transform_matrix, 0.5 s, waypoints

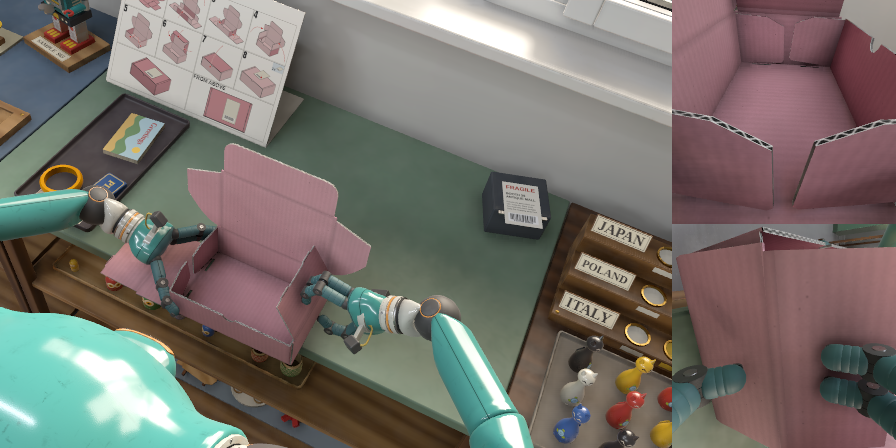R 464 -112 846, -3 86 -50, -1 50 87, 45, tips 0 -32 130, 12 30 130, -12 30 130. L 460 101 794, 4 -96 -28, -100 -4 0, 126, tips 0 94 133, 12 -92 134, -12 -89 136. Base. Camera -152 -328 1861, 61 20 -77, 44 -89 11
right matrix: -0.999 -0.009 -0.031 0.464 -0.031 0.501 0.865 -0.112 0.008 0.865 -0.501 0.846; gripper: 0.045; thumb: 0.000 -0.032 0.130; index: 0.012 0.030 0.130; middle: -0.012 0.030 0.130
left matrix: 0.011 -0.999 0.040 0.460 -0.277 -0.041 -0.960 0.101 0.961 -0.001 -0.278 0.794; gripper: 0.126; thumb: 0.000 0.094 0.133; index: 0.012 -0.092 0.134; middle: -0.012 -0.089 0.136
base: 0.000 0.000 0.000

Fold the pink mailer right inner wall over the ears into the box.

right matrix: -1.000 -0.019 -0.022 0.462 -0.029 0.793 0.608 -0.101 0.006 0.608 -0.794 0.833; gripper: 0.046; index: 0.012 0.031 0.131; middle: -0.012 0.032 0.131
left matrix: 0.010 -0.999 0.038 0.459 -0.277 -0.039 -0.960 0.100 0.961 -0.001 -0.277 0.795; thumb: 0.000 0.092 0.134; index: 0.012 -0.090 0.136; middle: -0.012 -0.088 0.137
